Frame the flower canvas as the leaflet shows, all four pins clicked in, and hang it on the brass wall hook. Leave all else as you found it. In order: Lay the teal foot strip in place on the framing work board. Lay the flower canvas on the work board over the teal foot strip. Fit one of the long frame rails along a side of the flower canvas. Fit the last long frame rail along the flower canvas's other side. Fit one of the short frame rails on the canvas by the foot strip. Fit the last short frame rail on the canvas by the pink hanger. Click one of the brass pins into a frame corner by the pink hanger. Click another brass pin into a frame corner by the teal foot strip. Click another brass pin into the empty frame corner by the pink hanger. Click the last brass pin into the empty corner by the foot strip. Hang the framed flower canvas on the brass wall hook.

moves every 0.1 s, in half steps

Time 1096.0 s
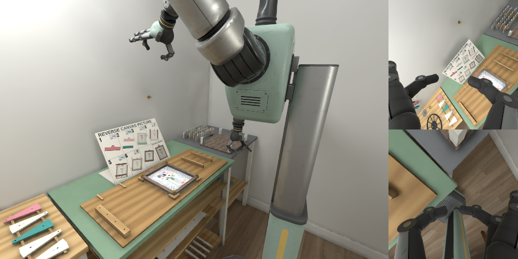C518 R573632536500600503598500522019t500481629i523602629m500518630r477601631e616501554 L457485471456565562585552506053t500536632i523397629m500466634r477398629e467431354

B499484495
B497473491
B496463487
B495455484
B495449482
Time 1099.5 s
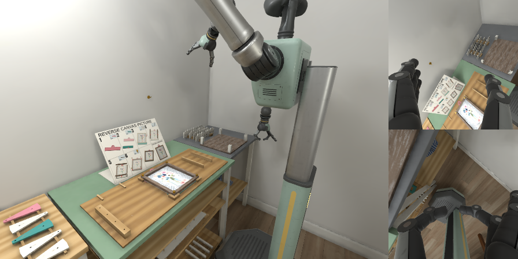C518 R635632588501600503600499505019t500481629i523602629m500518630r477601631e682501598 L510484543467565569585552491126t500574645i523425646m500426647r477426647e500431428

L499500497501498498500
L497500497501496496500
L494502498503494493500
L491504501505490487500
L489506502505486483500
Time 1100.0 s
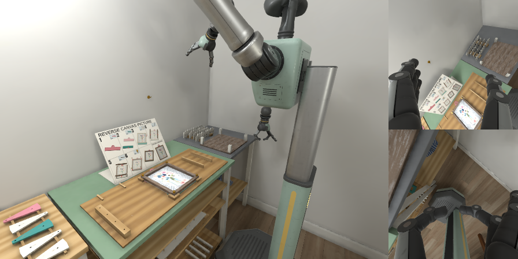C518 R635632588501600503600499505019t500481629i523602629m500518630r477601631e682501598 L509485544468565569588547497126t500576645i523425646m500426647r477426647e499432428

L486508503506482479500
L485510505508478475500
L483510506508476473500
L478512506510472469500
L474516507511468466500
